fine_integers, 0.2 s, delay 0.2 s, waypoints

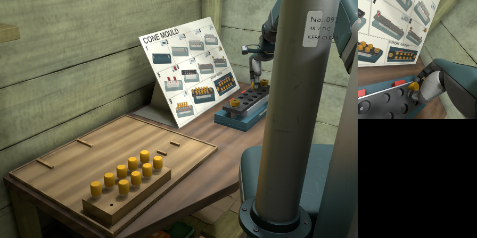R 760 110 86, 0 0 -100, 99 14 0, 15, tips 15 26 124, 16 68 126, 7 43 73. Base. Camera -421 262 515, 89 8 -44, 10 -100 1
75976,11025,8615,-20645,-23655,51,1457,1545,2596,12426,1559,6797,12561,663,4310,7306,0,0,0

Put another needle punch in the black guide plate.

73794,12824,11615,-20629,-23658,36,1522,1553,2538,12428,1558,6797,12560,660,4330,7378,-7,1,-11
